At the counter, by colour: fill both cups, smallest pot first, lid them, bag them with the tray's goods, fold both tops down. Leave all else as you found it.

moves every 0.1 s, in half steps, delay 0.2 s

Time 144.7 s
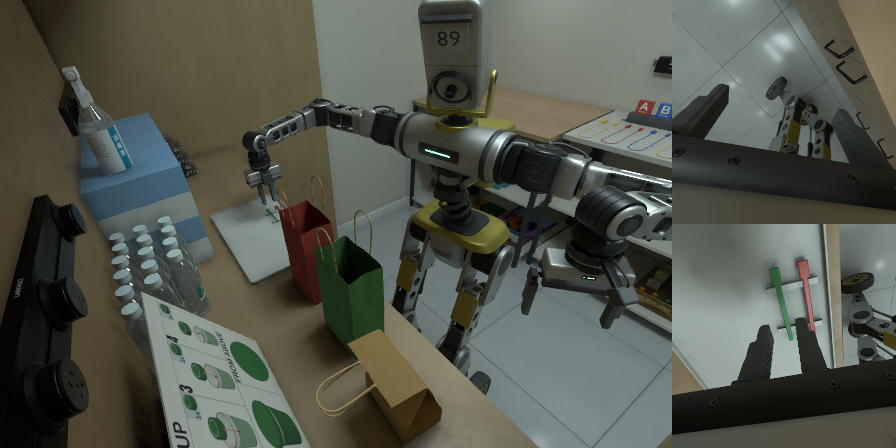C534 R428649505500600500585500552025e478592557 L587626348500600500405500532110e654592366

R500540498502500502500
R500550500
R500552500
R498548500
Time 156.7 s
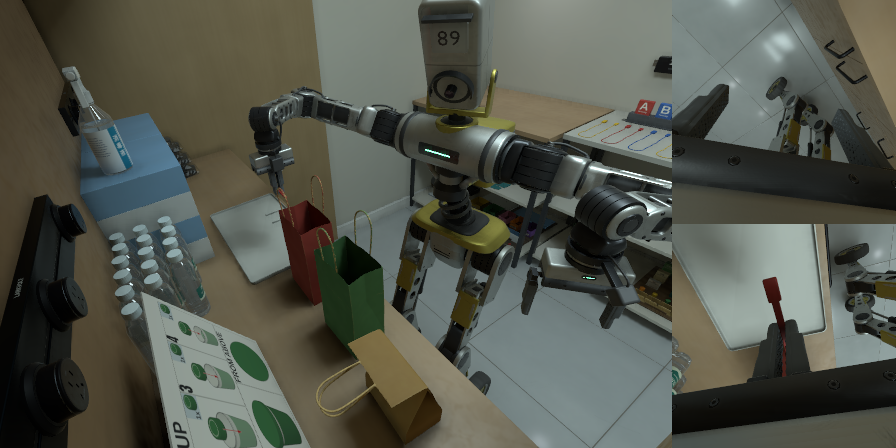C534 R448617465500600500586500551006e464573532 L587626348500600500405500532110e654593366

R530450416e495452422
R535462413e499456421
R542476410e500468417
R548488411e502476417
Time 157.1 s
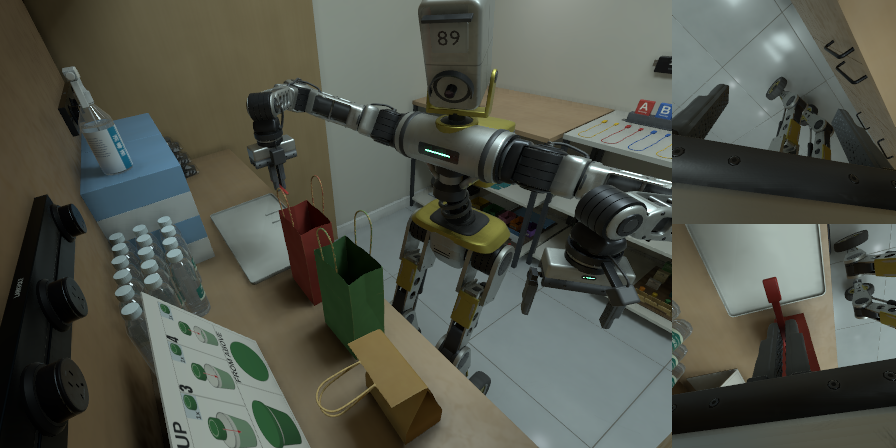C534 R455605445500600500586500551006e462563515 L587626348500600500405500532110e654593366

R549496411e506480416
R549498413e512482419
R545500426
R534500445
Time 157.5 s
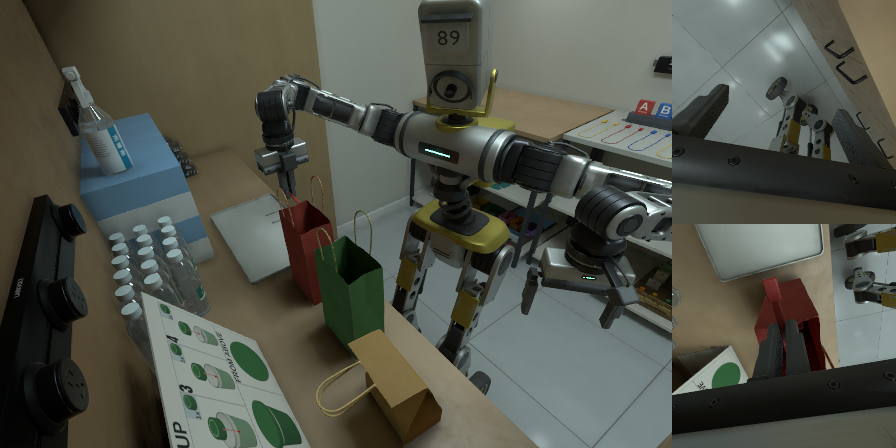C534 R464603428500600500586500551006e464559497 L587626348500600500405500532110e654592366

R517500468
hold
hold
R500500502
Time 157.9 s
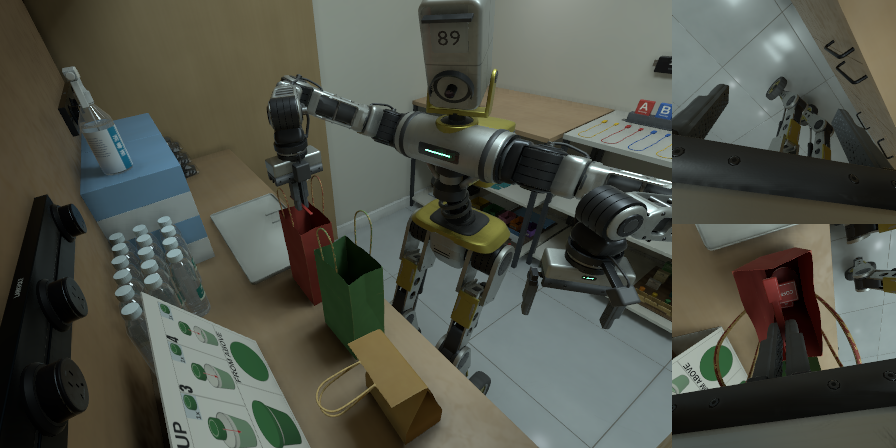C534 R470603418500600500586500551006e466558489 L587626348500600500405500532110e654592366

R500502500
R502510500
R502516502500500500511
R502512502
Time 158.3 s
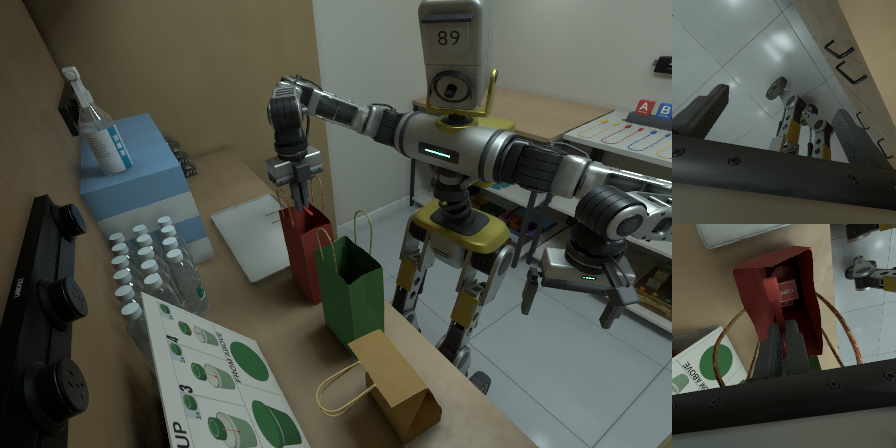C534 R470604418500600500586500551006e465558490 L587626348500600500405500532110e654592366

R500504502
hold
R500500500
hold
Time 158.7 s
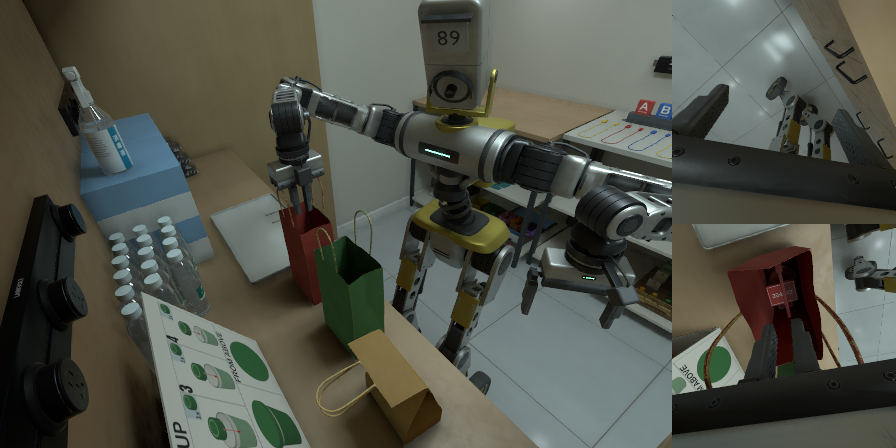C534 R471606418500600500586500551017e465559490 L587626348500600500405500532110e654592366

hold
hold
hold
hold
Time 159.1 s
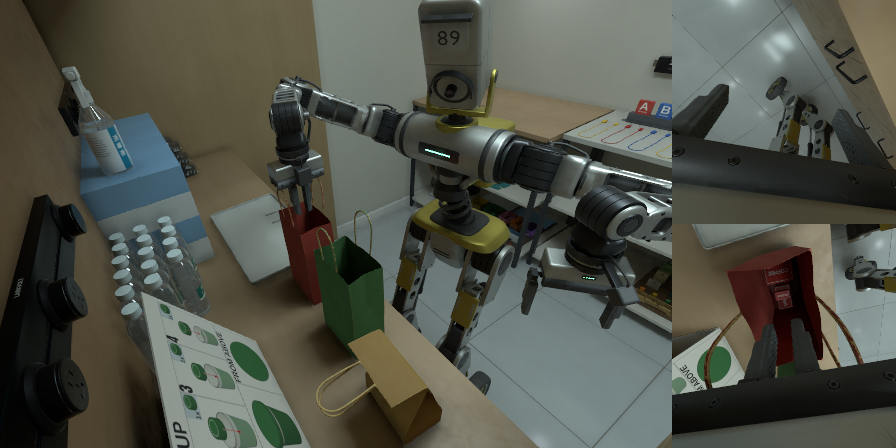C534 R471606418500600500586500551017e465559490 L587626348500600500405500532110e654592366

hold
hold
R498500502 L497498504
R494498509489500494500 L479488519502494500500
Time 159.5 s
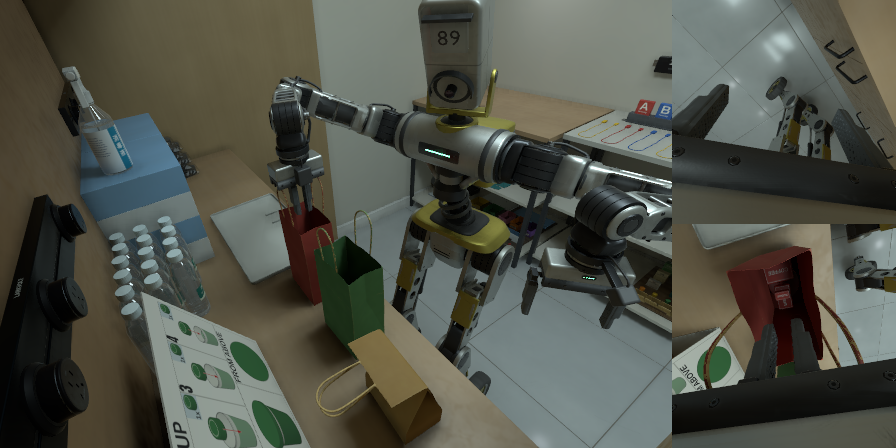C534 R471606418500600500586500551017e465559490 L587626348500600500405500532110e654592366

R489496518478500486500 L456478535504488501500
R484496526470500483500 L434466552506484499500
R484496526470500483500 L425462562508480499500
R486498524470498483500 L420460566508478499500
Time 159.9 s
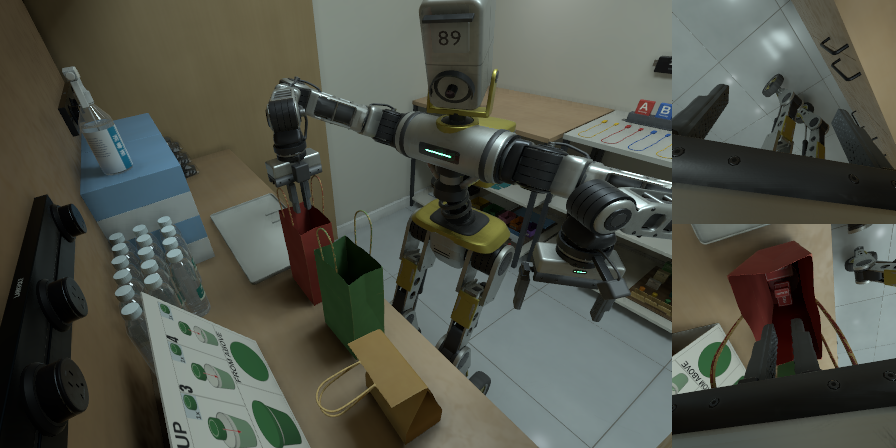C534 R469605421506599489586500551017e462563500 L581623353499600502404499526110e648589360

R486498522470498483522 L420458568508478499500
R486500524471500481500 L418458567508478501500e416452470
R485502526471500481540 L418460567508478501500e414446479
R484506526470500483540 L420460566508478499500
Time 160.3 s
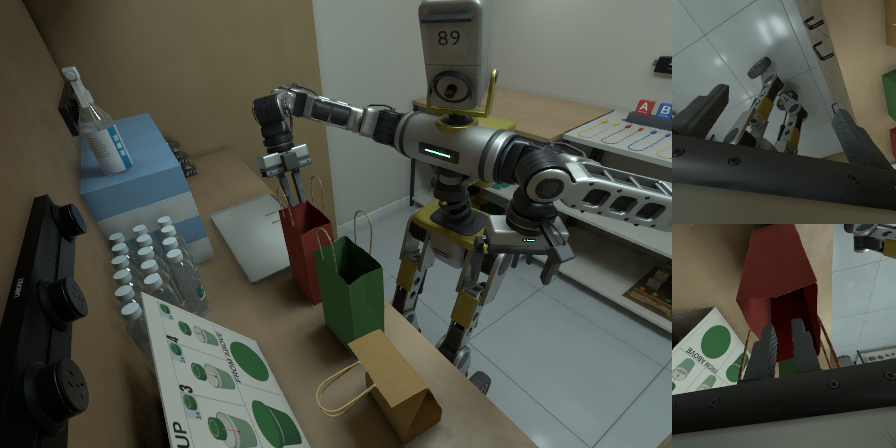C534 R466605426519593468585501552039e460571516 L564614368500600507401499511110e630579352

R484508526470500483540 L420458566508478499500
R485512526473500481531 L418458565508478501500
R485512526473500481500 L418458567508478501500
R484512526472500483500 L416462565508478501500e412452518
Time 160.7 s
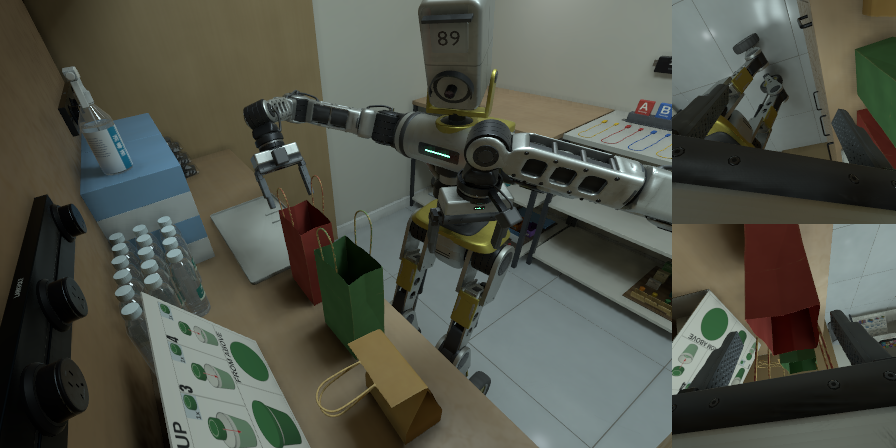C534 R462606431531580449585500552110e461580529 L546605382498599513400499495110e610569350

R484510524474500485500 L411464560510478502500
R491506515483500491500 L406470551510476502500
L400476542510476502500
L394484529512478504500
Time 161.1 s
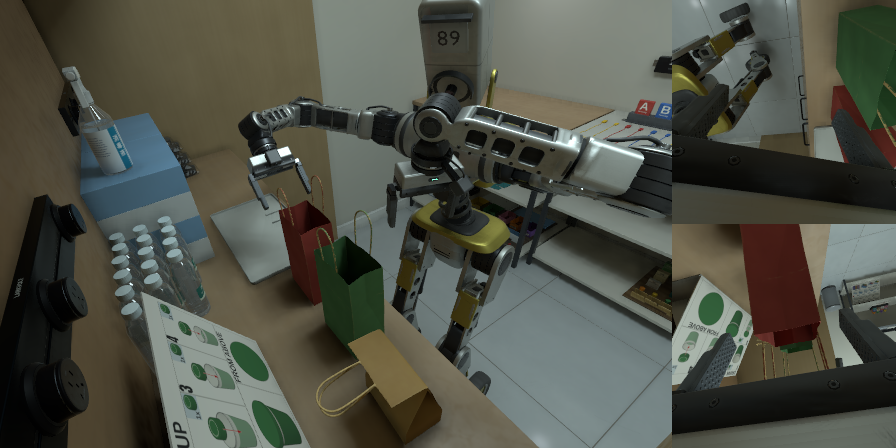C534 R459608437539565435586500552110e464586538 L528597395496598518402500478110e591560354

L389492520513478506500
L387500509513478506500e430502531
L386508501513478508500e432506531
L389518499513480508500e434516531
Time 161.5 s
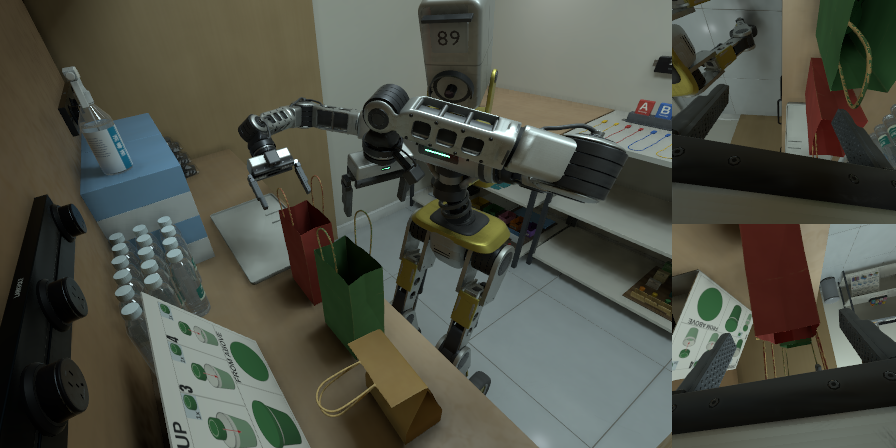C534 R459608437540564434585500552110e464586538 L505594401490596526407500462110e573559361

L398530501513482506500
L428544508507488505500
L461554514
L486538510
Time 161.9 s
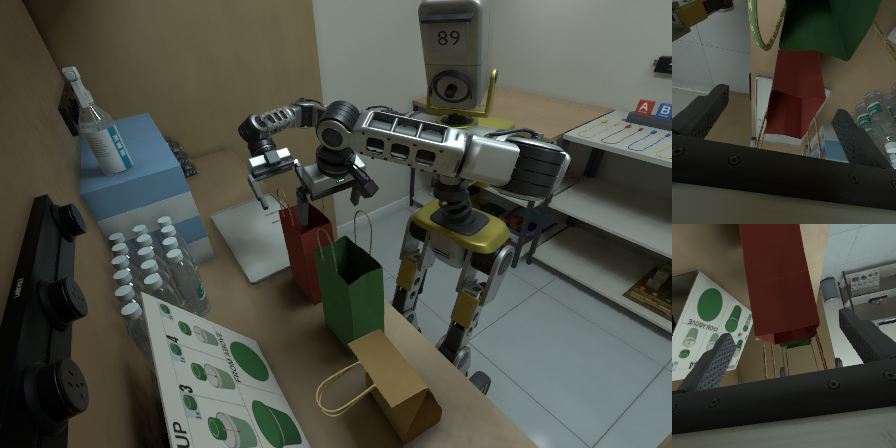C534 R459609437540564435585500552110e464586538 L481600402482593533414501449110e560563367

hold
hold
L500500498
hold
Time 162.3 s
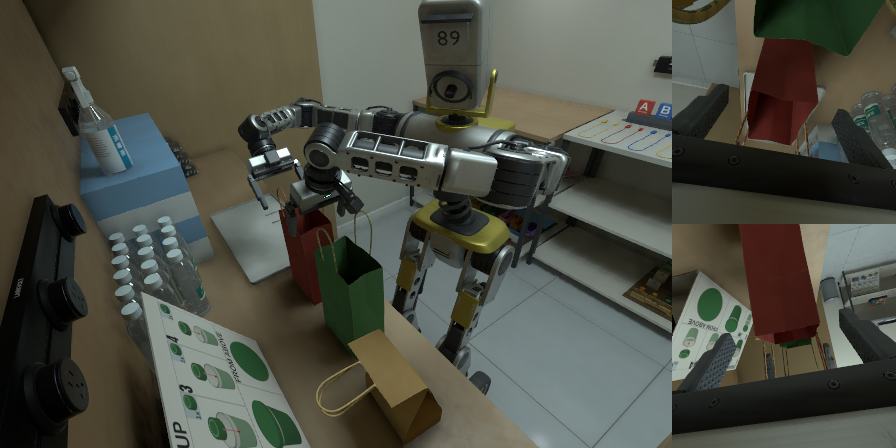C534 R459608437540564435585500552110e464586538 L479605404481593532414500449110e559565367

hold
R509516485 L495522507500498500500
R519530469500498500500 L489544514
R523538461e490498478 L487554518500498498500
R520534465 L487550516
R520530467 L489546518
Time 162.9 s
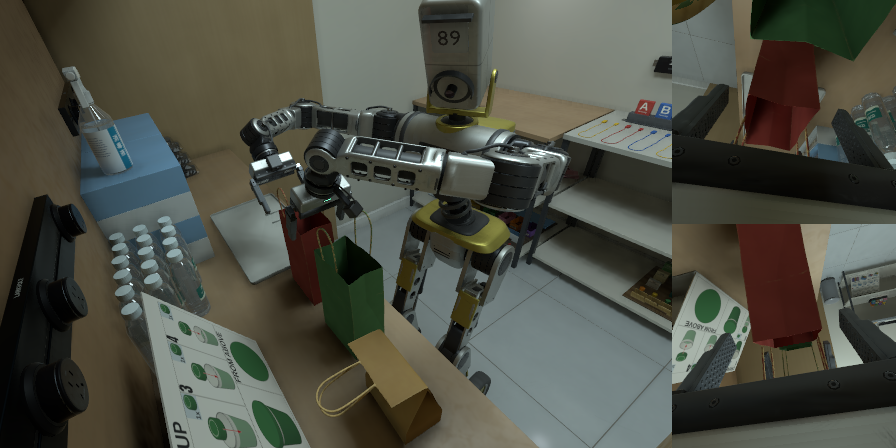C534 R462613432540564435585500553110e463586535 L478611405480593532415500448110e557568368

R519528471500500500470 L491540517500500502470
R511518482 L494528509
R503508494500500500460 L500512502500500500460
R500504500500500500472 L500504500
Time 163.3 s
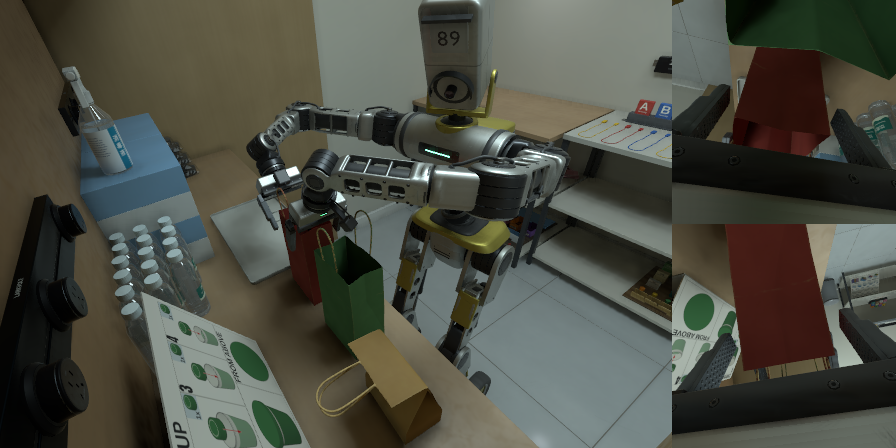C534 R466619426540564435585500553080e461587531 L476621409480593532415500447080e555572368

R500504500500500500490 L500502500500500500490
R500504500500500500490 L500504500500500500490
R500506500500500500490 L500504500500500500490
R500506500500500500490 L500506500500500500490
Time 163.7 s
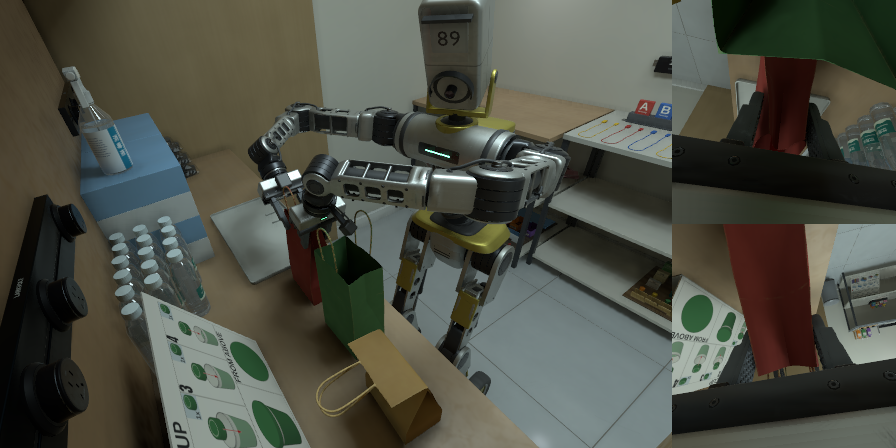C534 R466620426540565435585500553042e461587531 L476621409480593532415500447043e555573368

R500504500500500500490 L500504500500500500490
R500504500500500500490 L500504500500500500490
R500502500500500500490 L500504500500500500490
R500502500500500500490 L500504500500500500490
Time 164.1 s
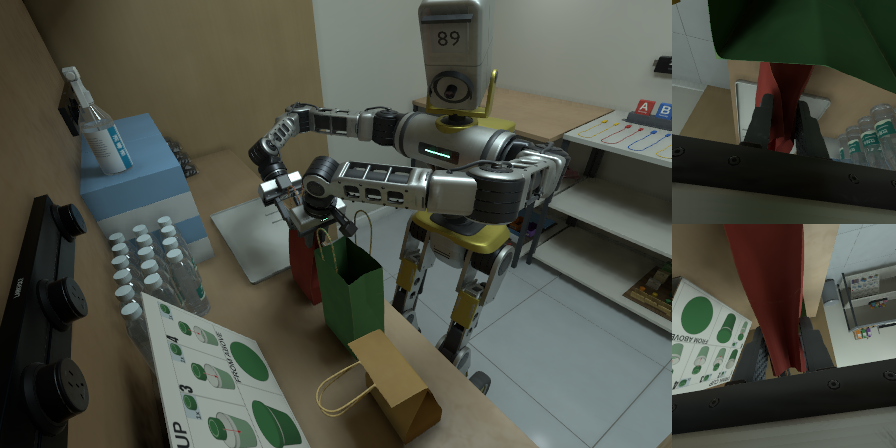C534 R466621426540564435585500553032e461587531 L476622409480593532415500447023e555573368

R500502500500500500490 L500500500500500500493
R500500500500500500490 L500500500500500500493
R500500500500500500491 L500500500500500500495
R498500500500500500494
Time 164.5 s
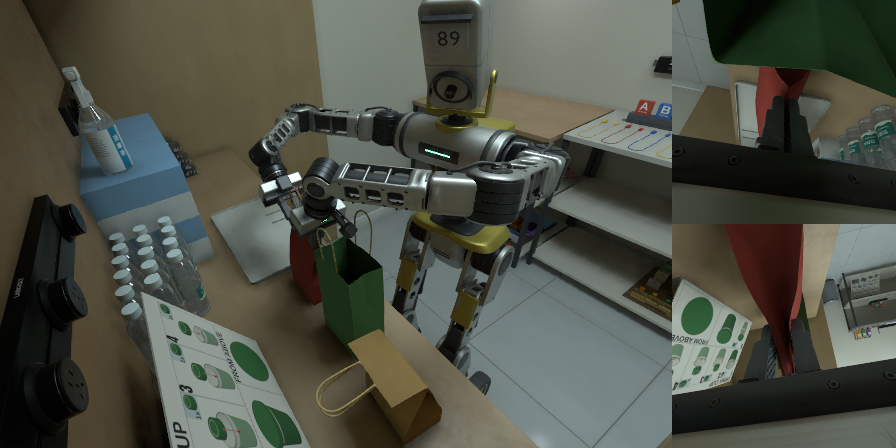C534 R466621426540564435585500553013e461587531 L476623409480593532415500447003e555573368

hold
R500500500500500500495
hold
hold
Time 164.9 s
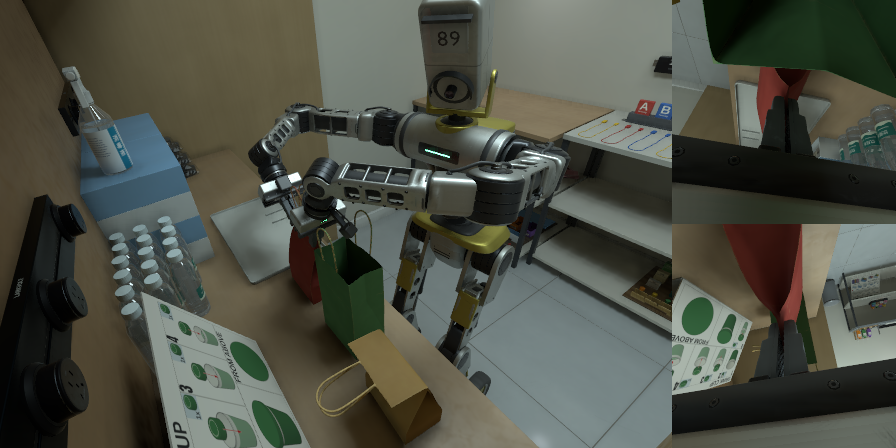C534 R466621426540564435585500553002e461588531 L476623409480593532415500447002e555573368

R502500502495500505500 L500500500497500508500
R504500503492500513500 L502500500491498515500
R508500503486500522500 L506500501486498522500
R507500505483500530500 L506500503483500530500e531470485
